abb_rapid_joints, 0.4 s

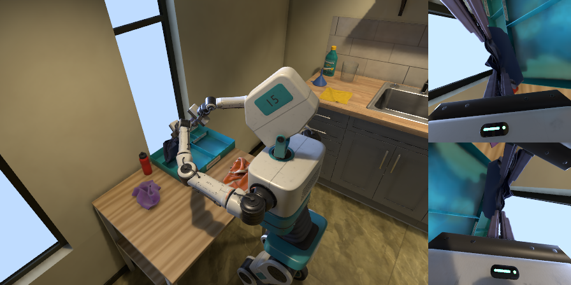R joints 104 22 -101 64 -93 51 -59, 741 -102 242, 64 23 -74, 72 18 68, 5. L joints 90 5 -77 53 59 -64 -49, 746 0 219, 65 -18 -73, -73 8 -67, 9. Torso joints 330. Base. Camera -259 748 1132, 53 -58 -62, -77 -63 -7
T_ROB_R: MoveAbsJ [104.2,22.4,-101.1,63.9,-93.2,51.3,-59.2], vmax, fine, tool0;
T_ROB_R: g_MoveTo 5.1;
T_ROB_L: MoveAbsJ [89.8,5.1,-76.8,52.6,58.8,-63.9,-48.8], vmax, fine, tool0;
T_ROB_L: g_MoveTo 8.6;
Set_torso [330.4];
Set_base [0.0,0.0,0.0];

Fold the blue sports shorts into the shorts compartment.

T_ROB_R: MoveAbsJ [102.9,22.6,-101.4,64.2,-93.9,49.9,-59.3], vmax, fine, tool0;
T_ROB_R: g_MoveTo 4.0;
T_ROB_L: MoveAbsJ [89.1,5.5,-78.8,53.1,59.1,-62.1,-47.7], vmax, fine, tool0;
T_ROB_L: g_MoveTo 4.4;
Set_base [-0.1,0.0,0.0];
